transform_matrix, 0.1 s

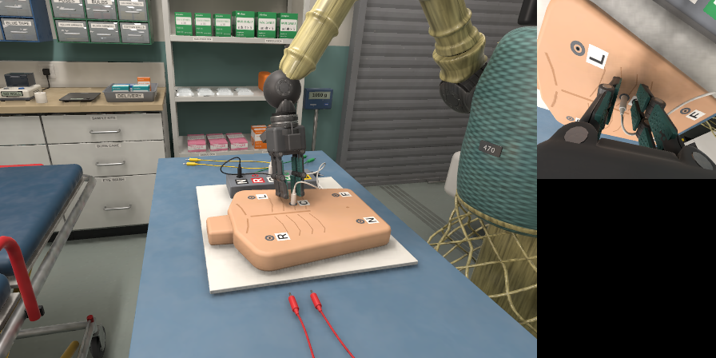R 703 -92 86, -2 28 -96, -100 -6 1, 28. Base. Camera 1009 591 435, -32 -86 -40, -94 33 3
matrix: 0.054 -0.998 -0.023 0.703 -0.959 -0.059 0.276 -0.092 -0.277 0.007 -0.961 0.086; gripper: 0.028
base: 0.000 0.000 0.000

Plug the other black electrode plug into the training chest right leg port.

matrix: 0.054 -0.998 -0.024 0.703 -0.959 -0.059 0.277 -0.092 -0.278 0.008 -0.960 0.086; gripper: 0.030
